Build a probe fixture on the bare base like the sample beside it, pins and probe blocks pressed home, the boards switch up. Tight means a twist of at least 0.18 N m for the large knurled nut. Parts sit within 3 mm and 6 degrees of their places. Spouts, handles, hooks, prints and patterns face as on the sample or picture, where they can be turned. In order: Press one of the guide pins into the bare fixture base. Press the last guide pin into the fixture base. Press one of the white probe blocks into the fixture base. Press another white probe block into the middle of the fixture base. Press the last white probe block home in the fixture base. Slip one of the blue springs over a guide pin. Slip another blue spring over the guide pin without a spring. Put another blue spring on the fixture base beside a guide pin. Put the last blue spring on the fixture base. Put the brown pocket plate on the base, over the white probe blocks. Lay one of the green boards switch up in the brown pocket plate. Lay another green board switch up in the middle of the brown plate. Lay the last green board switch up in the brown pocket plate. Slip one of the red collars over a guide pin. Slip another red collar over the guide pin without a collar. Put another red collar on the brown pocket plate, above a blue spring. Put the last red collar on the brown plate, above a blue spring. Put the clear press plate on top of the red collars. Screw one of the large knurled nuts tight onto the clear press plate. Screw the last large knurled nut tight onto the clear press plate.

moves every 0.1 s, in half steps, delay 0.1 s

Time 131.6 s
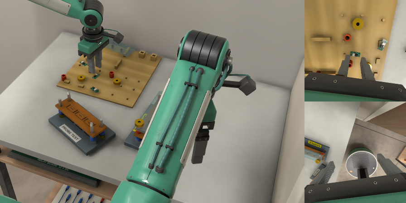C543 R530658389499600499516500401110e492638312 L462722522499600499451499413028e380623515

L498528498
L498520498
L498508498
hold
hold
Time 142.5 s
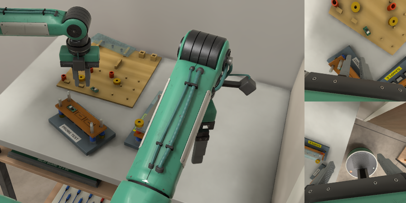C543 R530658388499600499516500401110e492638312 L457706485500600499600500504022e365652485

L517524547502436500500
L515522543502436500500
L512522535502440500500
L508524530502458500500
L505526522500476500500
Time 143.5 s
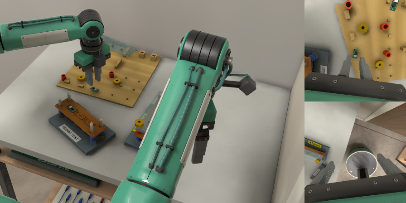C543 R530658389499600499516500401110e492638312 L464718502499600499569501572022e375662474

L500516500
L500534500500500498500
L498536498
L498526498
L500514498
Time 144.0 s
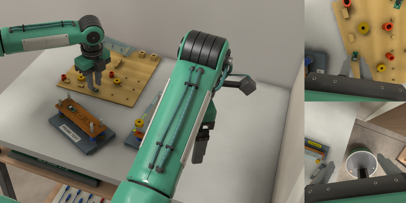C543 R530658389499600499516500401110e492638312 L464722502500600499569501572022e376663473

hold
hold
L498496498500500500497
hold
L498498498500500500497
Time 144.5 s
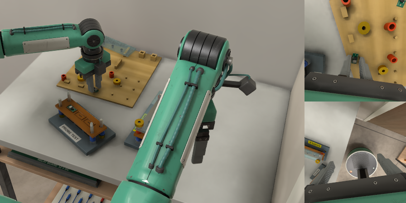C543 R530658389499600499516500401110e492638312 L464725502500600499569501572021e376663473

hold
L498498496502500500497
hold
L498496498500500500497
hold
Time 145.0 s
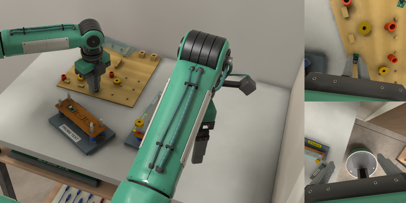C543 R530658389499600499516500401110e492638312 L464725502500600500569500572013e376663472

L500498500500500500497
hold
hold
hold
L498476494500508500500e495492514
L497454488500518500500e489484525
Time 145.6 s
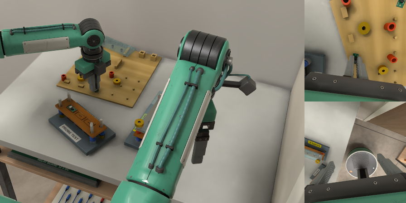C543 R530658388499600499516500401110e492638312 L464725502500600499569501572008e376663473

L497458480500534500500
L496474472500550500500
L494484470500562500500
L494486472500566500500
L496488470500568500500
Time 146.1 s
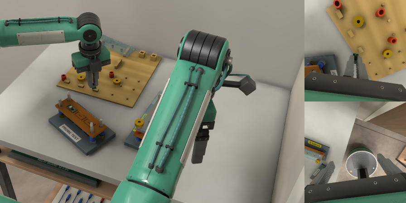C543 R530658388499600499516500401110e492638312 L463717497500600500590501543008e372658480

L496490468500568500500
L494488466500570500500
L494488464500570500500
L496488464500568500500
L496488464500568500500e504468540
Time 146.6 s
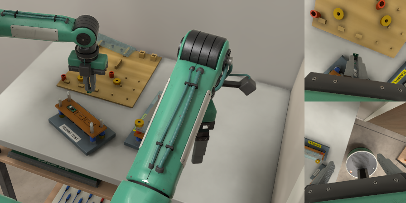C543 R530658389499600499516500401110e492638312 L462715489500600500598500479008e369650490

L496486464500568500500e509466542
L494486464500568500500
L494488462498568500500
L494488462498568500500
L496488464500570500500
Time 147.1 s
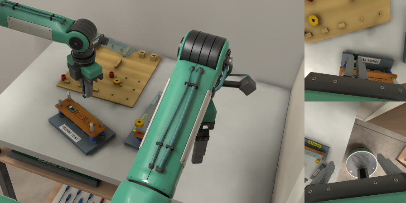C543 R530658389499600499516499401110e492638312 L461712481500600500571500429008e371642500

L494488464500568500500
L494488464498568500500
L494488464498568500500
L496488466500570500500
L496490468500568500500
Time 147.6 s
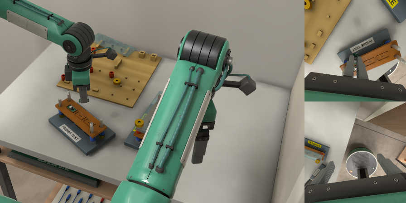C543 R530658389499600499516500401110e492638312 L460709471500600499507499400008e375635507

L494490470500568500500
L494492470500568500500
L496494472500566500500
L496496472500560500500
L495510476500540500500
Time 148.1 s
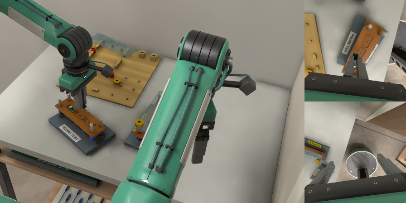C543 R530658389499600499516499401110e492638312 L459708464500600499452499412008e381631511

L495524482500522500500
L497520490
L498506496500502500500
hold
hold
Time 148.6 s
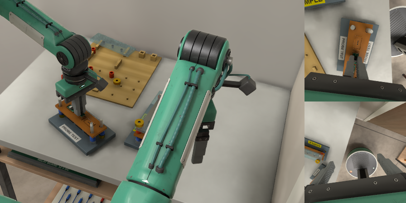C543 R530658389499600499516500401110e492638312 L458711460499600499430499428008e383633510

L498502496
L498508496
L498510498
L498506500
L498504498
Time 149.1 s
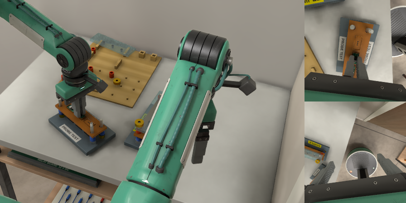C543 R530658388499600499516500401110e492638312 L458713460499600499430499428008e383633509

L498504498
hold
hold
L500500498500500500506
hold
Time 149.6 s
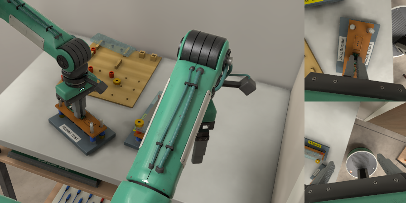C543 R530658388499600499516500401110e492638312 L458714460499600499430499428008e383634509

hold
L498498496
hold
hold
hold
L498476498500498500500
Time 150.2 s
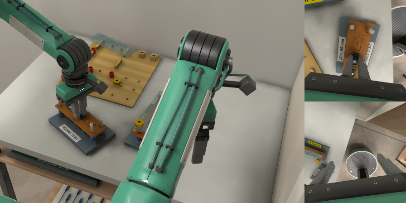C543 R530658389499600499516500401110e492638312 L458714459499600499430499428014e383634509

L498454502500494500514
L497446522500486500500
L493454545500476500500
L488472573500460500500
L488492593500444500500
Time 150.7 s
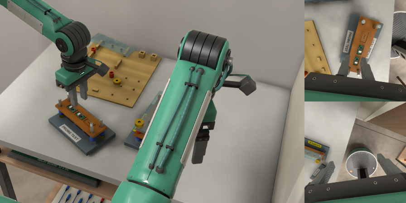C543 R530658388499600499516500401110e492638312 L457704467500600499441499419028e381626514

L486506607500438500500e469448520
L485510617500436500500
L485512621500436500500
L485512621502436500500
L485510619502436500500
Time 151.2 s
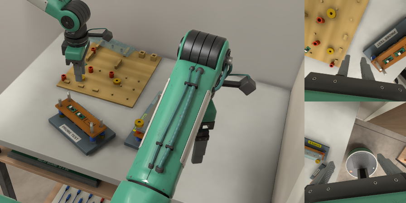C543 R530658389499600499516500401110e492638312 L454706497500600498496498400028e374611520

L483510619500436500500
L483512619500436500500
L485512613502436500500
L488516595502442500500
L489524577502450500500
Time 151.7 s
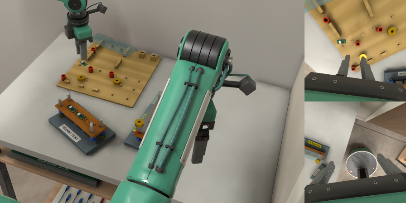C543 R530658389499600499516500401110e492638312 L451710526500600498548499412028e371605521

L491532551500468500500
L494536526500484500500
L496522508
L498506500
hold
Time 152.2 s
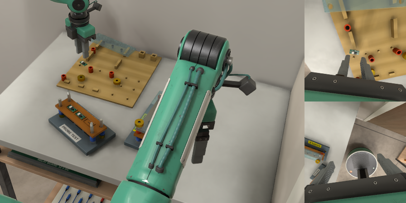C543 R530658389499600499516500401110e492638312 L450718539500600498570499428028e372614518

hold
hold
L498510500
L496524502502500502500
L496534500
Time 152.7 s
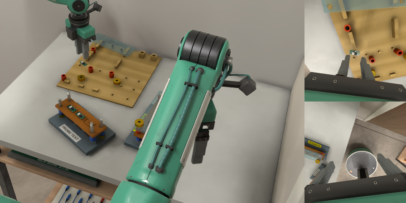C543 R530658388499600499516500401110e492638312 L449719539500600499569499428028e372615518

L498532500
L498526498
L498516498
L498508496
hold
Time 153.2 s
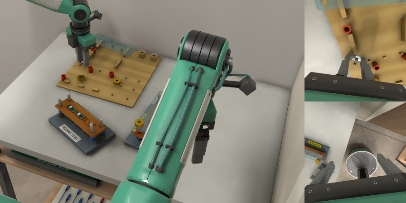C543 R530658389499600499516500401110e492638312 L449727540499600499569500428028e374622515

hold
L498498498500500500497
hold
L498496498500500500497
hold
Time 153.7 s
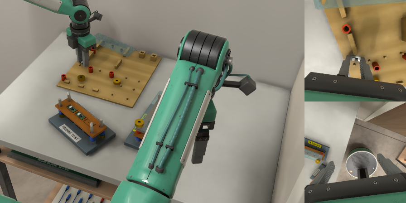C543 R530658389499600499516500401110e492638312 L449727539499600499569500428022e374623514

L498496498500500500497
L498498498
L498498498500500500497
hold
L500496498502500498497
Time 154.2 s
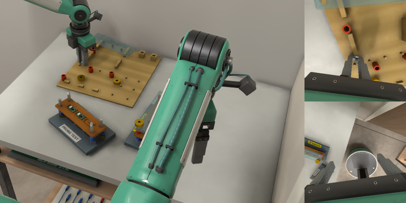C543 R530658389499600499516500401110e492638312 L449727540499600499569500428016e374622514

hold
L498498498500500500500
hold
hold
hold
L498476496
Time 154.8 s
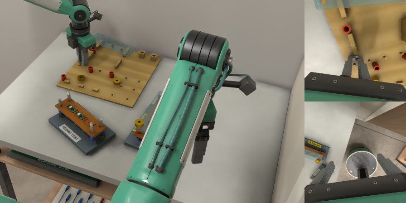C543 R530658388499600499516500401110e492638312 L449727540500600499569500428015e374622514

L501456488
L509454451
L515464411500498500500
L519472387
L521474381
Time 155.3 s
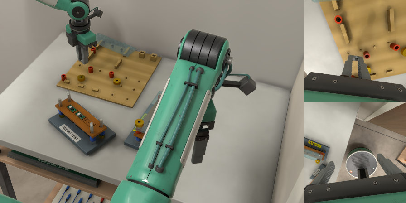C543 R529658389499600499516499401110e492638312 L451719530500600499570500428015e372617517

L521478381
L523480380
L523480378498498500500
L523478378
L521478379500498500500
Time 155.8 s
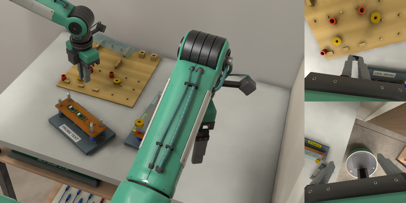C543 R530658389499600499516499401110e492638312 L457714498499600499570500429015e372623514

L521480379
L521480379
L521480381
L519484389498498500500
L518492405
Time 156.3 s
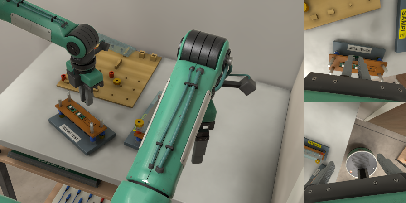C543 R530658388499600499516500401110e492638312 L462709469499600500571500429015e379640504

L510510439
L502524474
L498520494
L498506498500500500500
hold
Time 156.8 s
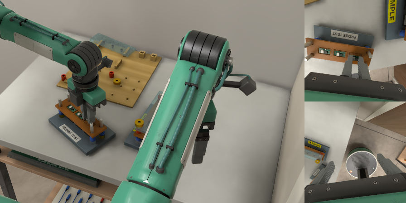C543 R530658389499600499516500401110e492638312 L465711452499600499571500430015e384649496

hold
L498504498
L498510500
L498510500
L498506498
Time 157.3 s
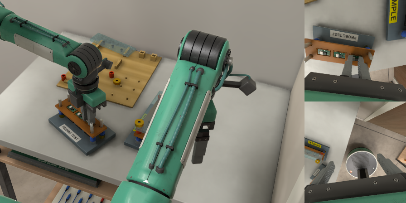C543 R530658388499600499516500401110e492638312 L465713452499600499572500430015e384649496

L498504498
L498504498
hold
hold
L498500498500500500507
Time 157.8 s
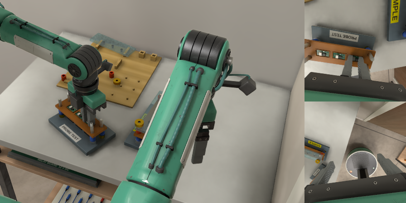C543 R530658388499600499516500401110e492638312 L465714452499600499572500430015e383649495

hold
hold
hold
L500484508500498500500
L503472524500492498507
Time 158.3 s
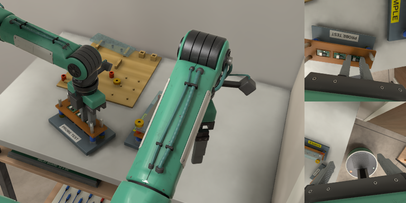C543 R529658388499600499516500401110e492638312 L465714452499600499572500430022e383649495

L510476560500480498500
L513492591500466500500
L515502613500462500500
L515506619500462500500
L517504621502462500500
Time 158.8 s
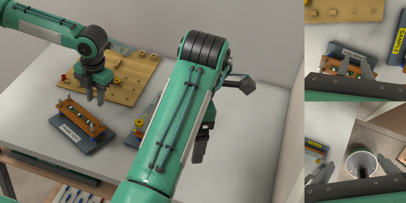C543 R530658389499600499516500401110e492638312 L469711474499600498587500450029e381644500

L517504619502462500500
L517506619502464500500
L517506617502464500500
L515506613502460500500
L514510605502460500500
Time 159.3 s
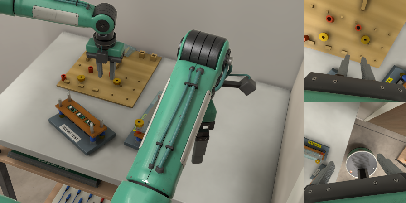C543 R530658388499600499516500401110e492638312 L474713504499600499598500480029e382640504

L511516578502472500500
L505518546502488500500
L501510518
L500502504
L498498498
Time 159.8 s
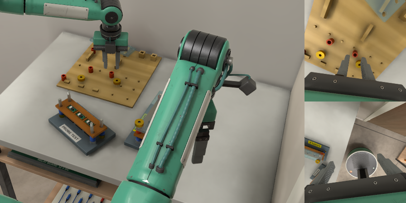C543 R530658389499600499516500401110e492638312 L477717522499600499600501500029e388642503

hold
hold
hold
L498520496500500498500e508504498
L498540496498500498500
L498540498
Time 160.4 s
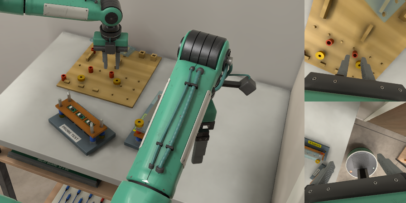C543 R530658388499600499516500401110e492638312 L477719522500600499600500500029e388642503

L498528498
L498514498
hold
hold
L498496498500498500495
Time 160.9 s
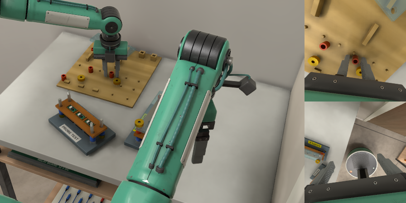C543 R530658389499600499516500401110e492638312 L476726522500600498600500500029e390644501

hold
L500498498500500500495
hold
L498496498500500500495
L498496498
